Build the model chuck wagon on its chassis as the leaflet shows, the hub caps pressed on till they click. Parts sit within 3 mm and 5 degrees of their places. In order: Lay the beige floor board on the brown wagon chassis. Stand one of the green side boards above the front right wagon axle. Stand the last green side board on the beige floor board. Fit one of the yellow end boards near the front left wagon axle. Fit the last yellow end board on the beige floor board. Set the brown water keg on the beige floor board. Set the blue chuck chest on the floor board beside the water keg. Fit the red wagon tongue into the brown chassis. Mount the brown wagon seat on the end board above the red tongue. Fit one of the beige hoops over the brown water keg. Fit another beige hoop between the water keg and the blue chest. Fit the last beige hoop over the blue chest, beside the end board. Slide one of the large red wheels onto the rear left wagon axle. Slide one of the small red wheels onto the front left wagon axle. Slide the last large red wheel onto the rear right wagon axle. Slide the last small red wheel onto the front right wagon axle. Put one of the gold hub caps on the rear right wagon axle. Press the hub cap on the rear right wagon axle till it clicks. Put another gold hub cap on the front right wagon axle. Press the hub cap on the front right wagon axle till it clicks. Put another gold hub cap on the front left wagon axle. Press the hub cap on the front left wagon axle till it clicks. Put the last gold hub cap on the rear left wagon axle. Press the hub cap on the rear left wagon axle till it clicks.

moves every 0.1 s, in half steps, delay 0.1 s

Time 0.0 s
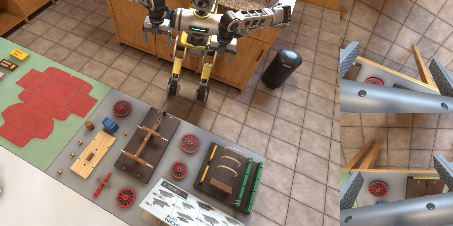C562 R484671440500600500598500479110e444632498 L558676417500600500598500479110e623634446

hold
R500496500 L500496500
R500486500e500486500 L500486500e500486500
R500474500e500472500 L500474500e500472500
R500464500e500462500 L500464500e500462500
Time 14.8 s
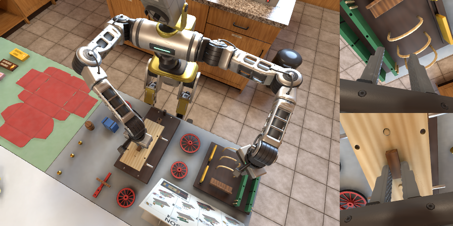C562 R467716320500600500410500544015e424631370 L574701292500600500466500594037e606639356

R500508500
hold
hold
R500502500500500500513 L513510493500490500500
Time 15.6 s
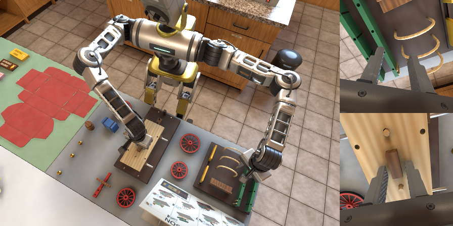C562 R467716320500600500410500544028e424631370 L583708288500600500445500584037e605642355

R461452517500476500500 L577568460500438500500
R435452531500464500500 L563570468498446499500
R415460540500456500540 L546570475498456499500
R402476547500452500540 L526566487498474499500
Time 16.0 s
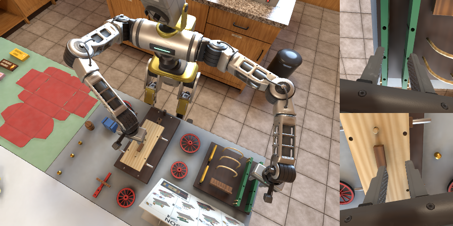C562 R456706325500600499403500524028e410624378 L598723280500600500415500552037e599648348

R395488550502450501536 L510558494498490499500
R393498551502450501500 L502540496
R393504551500450500500e424502573 L498524499
R393508551502450501500 L500512500
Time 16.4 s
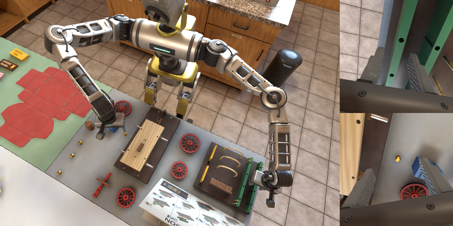C562 R433704336500600499401500486069e391624393 L601734279501600500411501545037e596652346

R394510549502450501500 L500504500
R394518549502450501500
R395524550500450500500e445542580 L499500502500498500500
R404528546500454500500e455544574
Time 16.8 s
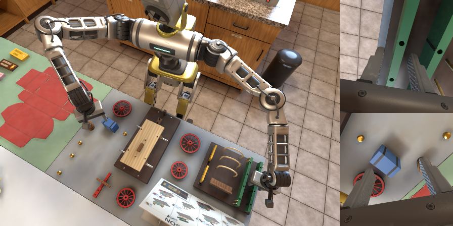C562 R409707347500600500414500450069e377630411 L600735279500600500411501545037e596652346

R415532540500458500500 L500500500500500500500
R439530528502468501500
R464522517501478503500
R485512508
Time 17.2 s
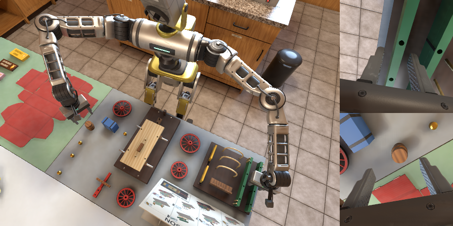C562 R393713354500600500431500428069e373636420 L600735279501600500411501545037e596652346

R495504502500498500500
hold
R501498498500500500500
hold
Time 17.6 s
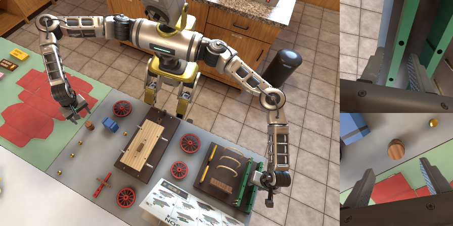C562 R392714355500600500433500426069e373636421 L600735279500600500411501545037e596652346

hold
hold
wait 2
L500500500500500500462
hold
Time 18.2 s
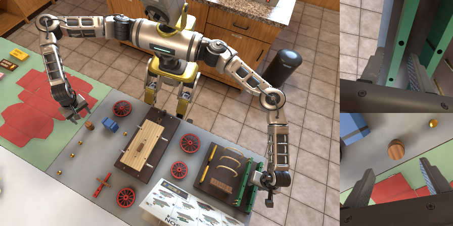C562 R392714355500600500433500426069e373636420 L600735279500600500411501545032e596652346

hold
hold
L500496500
L500488500
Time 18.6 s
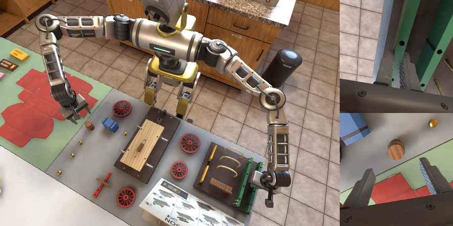C562 R392714355500600500433500426069e373636420 L600735279500600500411501545011e596652346

L497470501
L491446504
L475426509
L456412515
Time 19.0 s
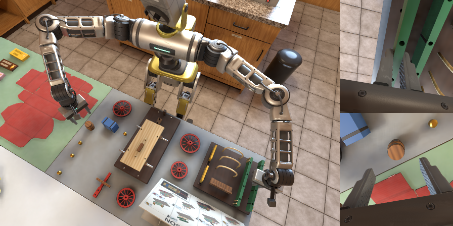C562 R392714355500600500433500426069e373636420 L598724280501600499411501545011e600647349

L436412522e521460525
Re497508505 L419422531
R500500500 L406434535
L398446538
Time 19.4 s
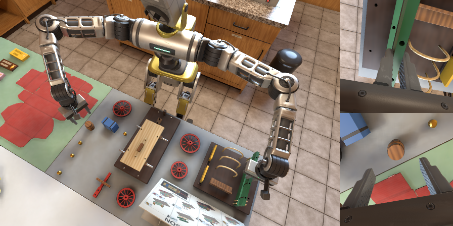C562 R392714355500600500433500426069e372637421 L581706286501600499411501545011e604641354

L392456539
L388464539
L385470540e475474479
L387476541e463470471
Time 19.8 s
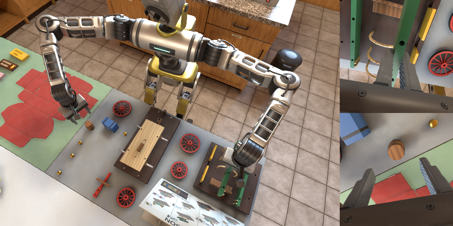C562 R392714355500600500433500426069e372637421 L556698294501600499411501545011e601636351

L386480543502500501500
L384484542
L384486542
L384490542
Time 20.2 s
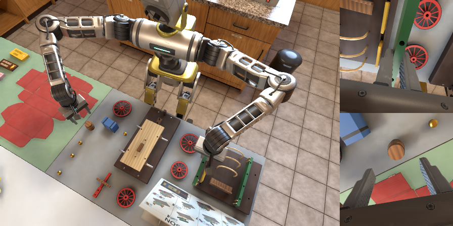C562 R392714355500600500433500426069e372637421 L530694303501600500411501545011e590631343

L384494542e426474464
L384496542e415470468
L385498540
L385502540
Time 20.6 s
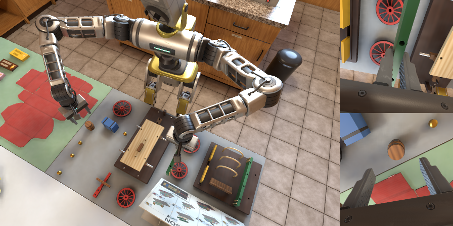C562 R392714355500600500433500426069e372637421 L504693312501600500411501545011e571625336

L384508542
L384510542
L387518541
L389524540
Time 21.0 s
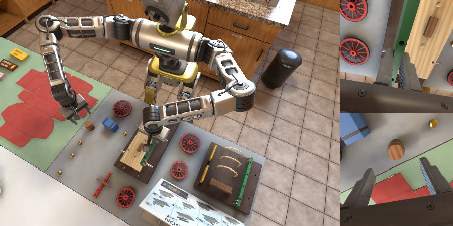C562 R392714355500600500433500426069e372637421 L479696321501600500411500545011e548626332

L399534536
L419544529
L445544518e439520508
L472534510
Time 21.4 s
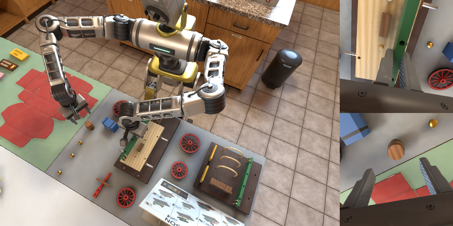C562 R392714355500600500433500426069e372637421 L460705328501600500411500545011e530631332

L489520503
L498508499500500500500
L500502500
hold
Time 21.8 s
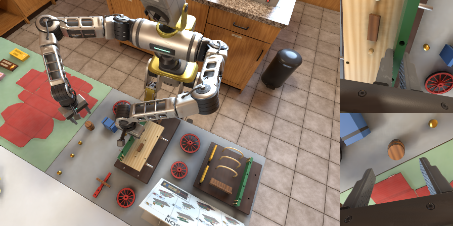C562 R392714355500600500433500426069e372637421 L459708328500600500410500545011e528632333

hold
L502502501
L500504500
L500508500
L500510500
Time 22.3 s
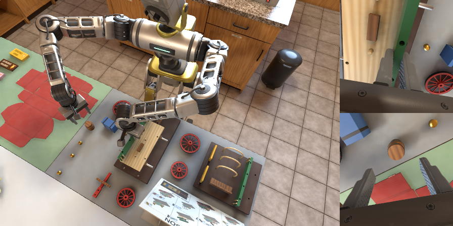C562 R392714355500600500433500426069e372637421 L459709328500600500411500545011e528632333

L500508500499500502500
L500508500
L500508500
L500508500
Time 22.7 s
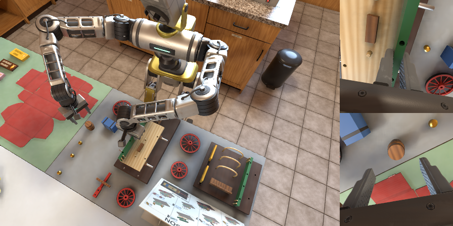C562 R392714355500600500433500426069e372637421 L459711328500600500411500545011e528633332

L500508500
hold
hold
L500502500500500500513
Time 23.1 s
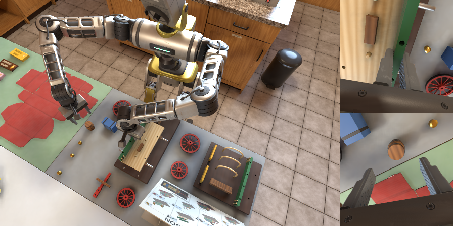C562 R392714355500600500433500426069e372637421 L459711328500600500411500545011e528634332

hold
hold
hold
L500494500
L500486500
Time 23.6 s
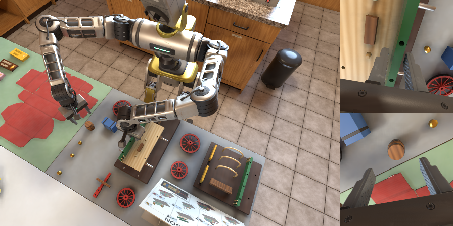C562 R392714355500600500433500426069e372637421 L459711328500600500411500545024e528634332

L505470498
L514448496
L534434487
L562432479
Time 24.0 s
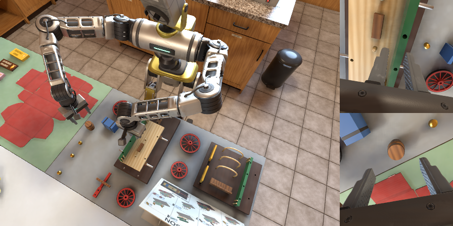C562 R392714355500600500433500426069e372637421 L463701327500600500410500545024e533628332

L587444470501500498514
L606460464
L615476460
L619488457500500500500
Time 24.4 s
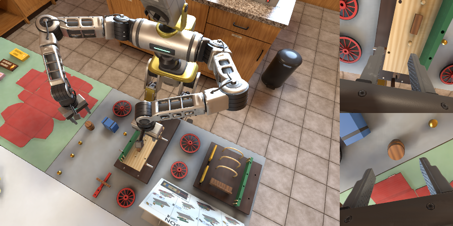C562 R392714355500600500433500426069e372637421 L485691320500600500410500545038e555624332

L620496458e606502519
L620502458
L618508459
L619512457
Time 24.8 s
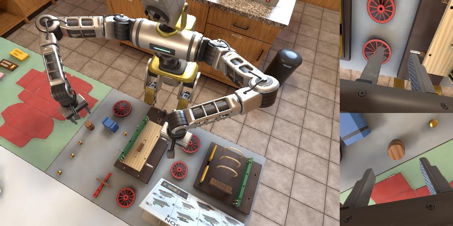C562 R392714355500600500433500426069e372637421 L512692311499600500410500545038e578627338

L619514457
L618518459
L618522459e563524539
L618526459e556524539
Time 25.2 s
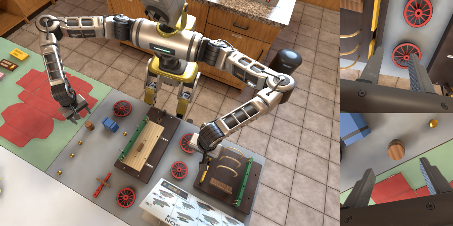C562 R392714355500600500433500426069e372637421 L538696302500600500410500545038e595633346

L616530458e545526534
L615536460
L612540461
L610546462
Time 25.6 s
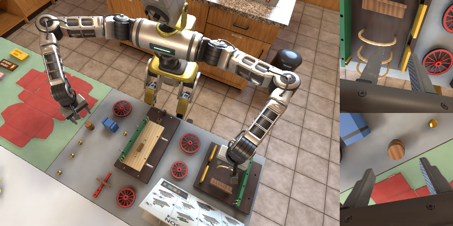C562 R392714355500600500433500426069e372637421 L564703293500600500410500544038e603639353

L605554461
L596566466
L579576472
L554582479
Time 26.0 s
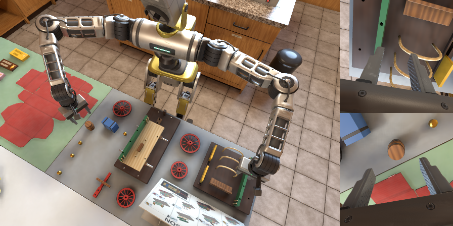C562 R392714355500600500433500426069e372637421 L585718286500600500410500544038e604644353

L532578488
L513566493
L502550496
L498532499
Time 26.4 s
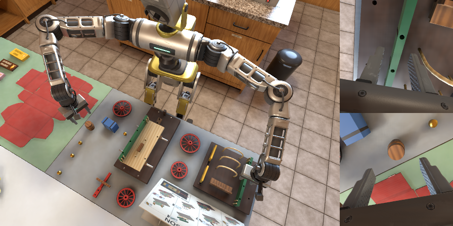C562 R392714355500600500433500426069e372637421 L590732284500600500410500545038e601649350

L498518499
hold
hold
hold
L502500501500500500462
